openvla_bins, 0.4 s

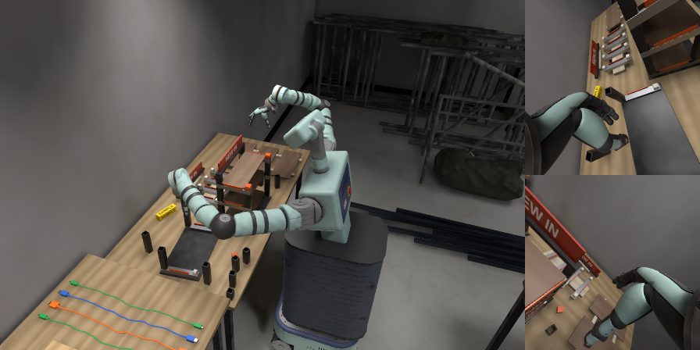R -15 -252 1963, -1 81 58, -95 -20 26, 81, tips 13 -10 103, 18 89 104, 3 90 105. L -326 154 1659, 6 95 31, 26 29 -92, 27, tips 13 -20 104, 18 -59 106, 3 -60 106. Base. Camera 1336, 1 -81 -59

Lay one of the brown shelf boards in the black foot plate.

128 128 128 128 128 128 255 128 128 128 128 128 128 128 128 128 184 111 123 102 199 178 92 128 128 128 128 128 128 128 128 128 128 128 128
